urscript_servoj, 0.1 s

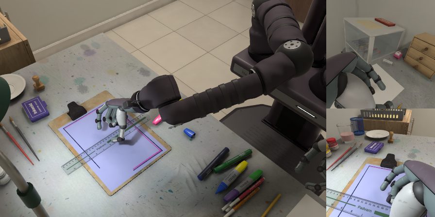R joints -51 96 -85 82 44 32 95, 755 -236 774, 58 2 -82, 1 -100 -1, 35, tips 15 7 128, 14 81 134, 7 35 80, -9 32 70, -23 32 62. L joints -60 -6 -55 132 76 -37 -21, 540 260 922, 64 -30 -71, -42 -91 0, 11, tips 16 -22 140, 15 -62 141, 6 -35 80, -9 -32 70, -22 -32 62. Torso joints 391. Camera 1009 310 1523, -45 -50 -74, -75 66 0
servoj([-0.8825, 1.6833, -1.4765, 1.4321, 0.7729, 0.5521, 1.6642]) # right
rq_move(176) # right
set_thumb([0.015, 0.007, 0.128]) # right
set_index([0.014, 0.081, 0.134]) # right
set_middle([0.007, 0.035, 0.080]) # right
set_ring([-0.009, 0.032, 0.070]) # right
set_little([-0.023, 0.032, 0.062]) # right
servoj([-1.0532, -0.0994, -0.9617, 2.2967, 1.3232, -0.6440, -0.3620]) # left
rq_move(230) # left
set_thumb([0.016, -0.022, 0.140]) # left
set_index([0.015, -0.062, 0.141]) # left
set_middle([0.006, -0.035, 0.080]) # left
set_ring([-0.009, -0.032, 0.070]) # left
set_little([-0.022, -0.032, 0.062]) # left
set_torso([0.391])

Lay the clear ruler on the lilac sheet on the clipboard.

servoj([-0.9223, 1.5281, -1.4330, 1.5944, 0.8071, 0.3978, 1.4502]) # right
rq_move(157) # right
set_thumb([0.016, 0.001, 0.138]) # right
set_index([0.015, 0.084, 0.140]) # right
set_middle([0.007, 0.035, 0.079]) # right
set_little([-0.022, 0.032, 0.062]) # right
set_thumb([0.015, -0.022, 0.140]) # left
set_index([0.015, -0.061, 0.141]) # left
set_ring([-0.009, -0.032, 0.069]) # left
